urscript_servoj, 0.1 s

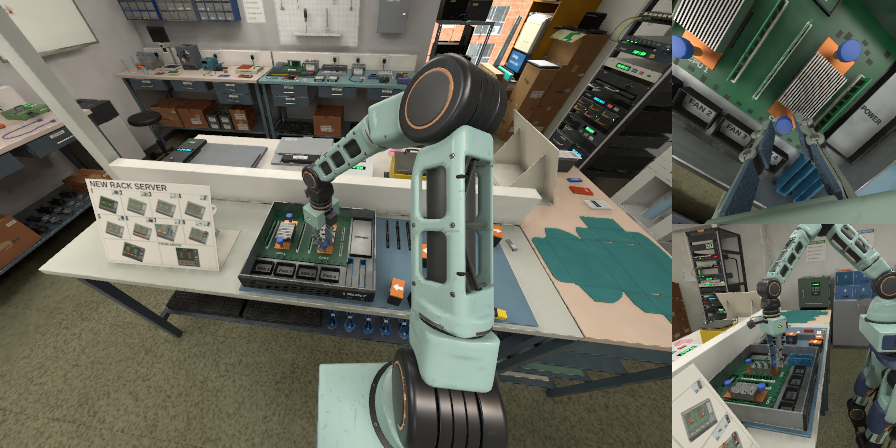R joints 7 40 35 105 -32 45 0, 483 166 84, 0 -1 -100, 72 -70 0, 31. Torso joints 441. Base. Head -1 47. Camera -1 134 697, 68 -1 -73, -2 -100 0
servoj([0.1148, 0.7005, 0.6128, 1.8383, -0.5604, 0.7864, -0.0027])
rq_move(197)
set_torso([0.441])
set_base([0.000, 0.000, 0.0000])
set_head([-0.0181, 0.8200])

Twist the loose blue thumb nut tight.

servoj([0.1818, 0.7329, 0.7077, 1.8406, -0.6520, 0.8153, -0.3825])
set_base([0.000, 0.000, -0.0001])
